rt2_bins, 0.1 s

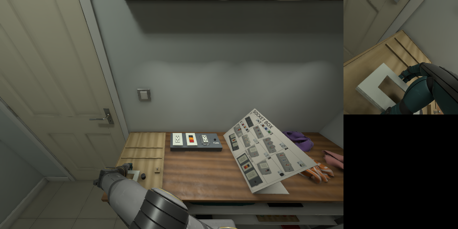R 355 400 48, -1 0 -100, 100 -8 -1, 67, tips 13 -4 105, 20 76 105, 6 76 105. Base. Camera 27 160 677, 82 0 -57, 0 -100 0

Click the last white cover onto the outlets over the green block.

0 136 114 138 128 128 115 95 128 130 128 127 127 127 128 126 127 128 128 128
